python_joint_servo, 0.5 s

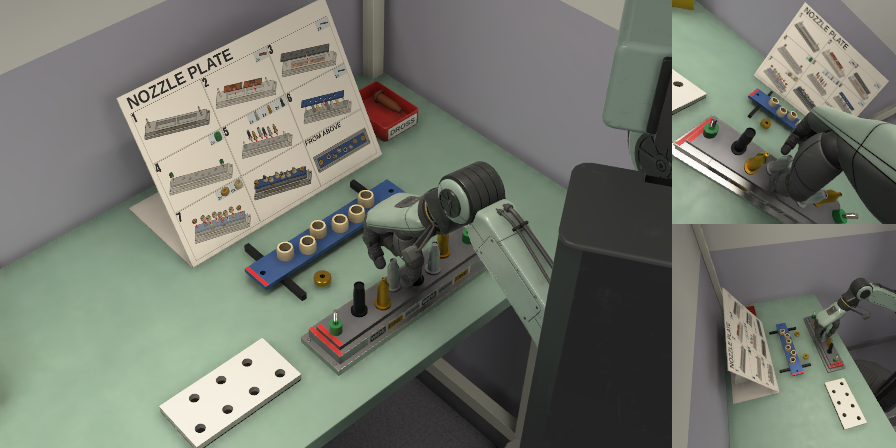R joints -51 -7 121 5 -77 -7, 327 359 76, 0 0 -100, 52 85 0, 21, tips 19 28 148, 20 84 150, 8 52 86, -13 49 78. Torso joints 755. Base. Camera -728 100 1235, 68 22 -70, 30 -96 -2
arm.servo_j([-0.885, -0.122, 2.113, 0.083, -1.350, -0.125])
arm.gripper.move(0.021)
arm.move_thumb(0.019, 0.028, 0.148)
arm.move_index(0.020, 0.084, 0.150)
arm.move_middle(0.008, 0.052, 0.086)
arm.move_ring(-0.013, 0.049, 0.078)
torso.move(0.755)
base.move(0.000, 0.000, 0.000)

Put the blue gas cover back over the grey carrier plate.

arm.servo_j([-0.887, -0.068, 2.196, 0.080, -1.487, -0.112])
arm.move_thumb(0.019, 0.027, 0.148)
arm.move_index(0.019, 0.084, 0.150)
arm.move_middle(0.008, 0.052, 0.089)
arm.move_ring(-0.013, 0.049, 0.079)
